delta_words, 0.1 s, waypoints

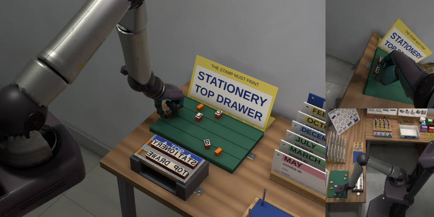R -13 1062 1166, 0 100 0, 71 0 70, 13, tips 15 27 124, 15 66 126, 7 43 74, -10 40 66, -21 39 59. Base. Camera 1087, -2 67 74, 100 3 0

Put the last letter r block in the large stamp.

R down 1 ccw 1 close 3t500502500i501496500m500500500r500501500l500500500 B500501500
